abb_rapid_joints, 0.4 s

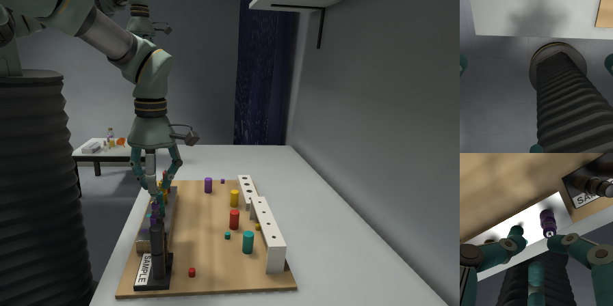R joints 21 101 -48 121 105 -73 -134, 280 -505 139, 1 0 -100, -100 1 -1, 27, tips 0 -21 147, 18 11 147, -19 11 147. L joints 106 10 -85 92 -114 119 -46, 452 -25 360, 0 0 -100, 0 -100 0, 142, tips 0 82 147, 71 -41 147, -71 -41 147. Torso joints 480. Base. Camera 76 -1011 400, 58 74 -33, 79 -61 4
T_ROB_R: MoveAbsJ [21.1,101.3,-47.8,120.8,105.5,-72.7,-133.8], vmax, fine, tool0;
T_ROB_R: g_MoveTo 26.8;
T_ROB_R: Set_thumb [0.0,-21.2,147.0];
T_ROB_R: Set_index [18.4,10.9,146.7];
T_ROB_R: Set_middle [-18.7,10.7,147.0];
T_ROB_L: MoveAbsJ [106.0,9.7,-85.3,92.1,-114.3,119.0,-46.2], vmax, fine, tool0;
T_ROB_L: g_MoveTo 142.1;
T_ROB_L: Set_thumb [0.0,82.0,146.6];
T_ROB_L: Set_index [71.1,-41.1,146.5];
T_ROB_L: Set_middle [-71.1,-41.1,146.5];
Set_torso [480.3];
Set_base [0.0,0.0,0.0];

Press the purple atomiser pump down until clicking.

T_ROB_R: MoveAbsJ [20.5,104.2,-50.6,119.3,105.9,-67.7,-126.3], vmax, fine, tool0;
T_ROB_R: g_MoveTo 26.4;
T_ROB_R: Set_thumb [0.0,-21.4,147.2];
T_ROB_R: Set_index [18.7,11.0,146.9];
T_ROB_R: Set_middle [-19.0,11.3,146.6];
Set_base [0.0,-0.1,0.0];
